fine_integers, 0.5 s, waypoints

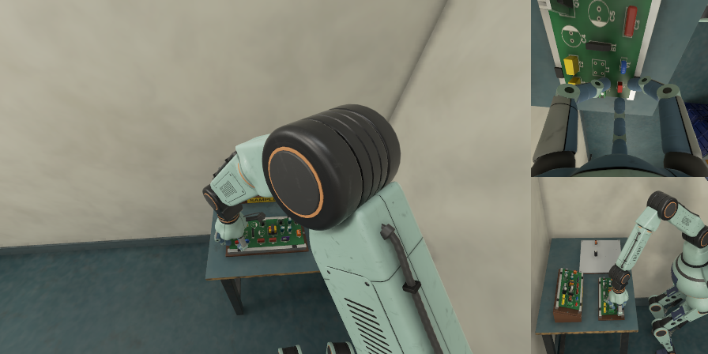R 386 279 33, 0 -2 -100, -92 39 -1, 30, tips 0 -23 146, 19 11 145, -20 12 146. Base. Camera 55 204 685, 68 -5 -73, -7 -100 0
38647,27886,3273,17287,-26102,250,2953,0,-2340,14620,1915,1098,14529,-1966,1157,14582,0,0,0

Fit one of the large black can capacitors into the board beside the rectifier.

38496,23030,6285,17061,-26230,204,2686,0,-2161,14647,1868,1085,14663,-1872,1065,14653,-8,8,0
